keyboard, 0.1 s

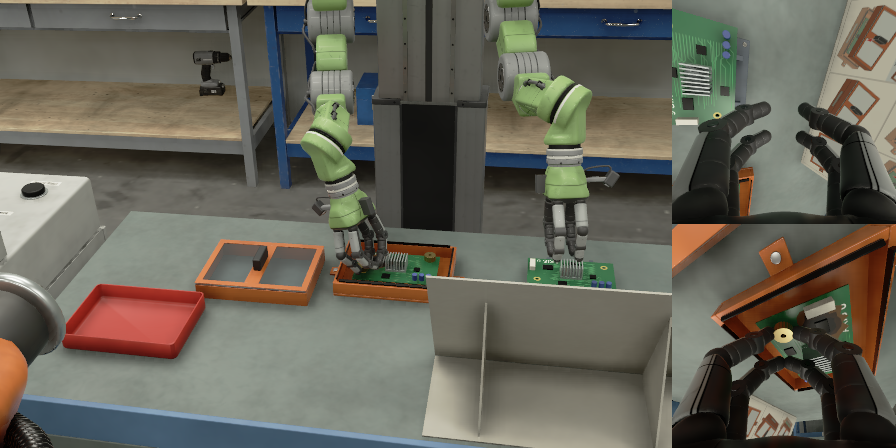R 20 871 1343, 28 94 -20, 59 0 81, 16, tips 18 -16 147, 18 16 147, -18 6 143, -18 -6 143. L 357 781 1218, 0 93 -36, -4 -36 -93, 28, tips 18 22 147, 18 -22 147, -18 -22 147, -18 22 147. Base. Camera 917, -3 50 86, 100 5 0

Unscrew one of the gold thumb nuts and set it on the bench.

R> d1 w3 q11 x15 L> x1
